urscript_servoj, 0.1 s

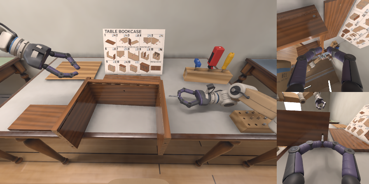R joints 66 37 -72 44 -58 74 106, 489 -194 80, 7 100 0, 100 -7 0, 3, tips 0 -11 130, 0 9 131. L joints 100 51 -66 74 -83 31 -67, 499 258 222, 21 -71 -67, 94 -4 34, 11, tips 0 19 144, 0 -9 145. Torso joints 379. Base. Head 0 44. Camera 118 0 472, 72 0 -70, 0 -100 0
servoj([1.1553, 0.6524, -1.2494, 0.7616, -1.0056, 1.2963, 1.8521]) # right
rq_move(249) # right
set_thumb([0.000, -0.011, 0.130]) # right
set_index([0.000, 0.009, 0.131]) # right
servoj([1.7457, 0.8828, -1.1550, 1.2889, -1.4554, 0.5339, -1.1665]) # left
rq_move(232) # left
set_thumb([0.000, 0.019, 0.144]) # left
set_index([0.000, -0.009, 0.145]) # left
set_torso([0.379])
set_base([0.000, 0.000, 0.0000])
set_head([-0.0013, 0.7674])

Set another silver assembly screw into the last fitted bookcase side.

servoj([1.1198, 0.6234, -1.1837, 0.7717, -1.0200, 1.2294, 1.8420]) # right
rq_move(254) # right
set_thumb([0.000, -0.006, 0.127]) # right
set_index([0.000, 0.001, 0.126]) # right
rq_move(255) # left
set_thumb([0.000, -0.014, 0.125]) # left
set_index([0.000, 0.032, 0.111]) # left
set_base([0.000, 0.000, 0.0002])
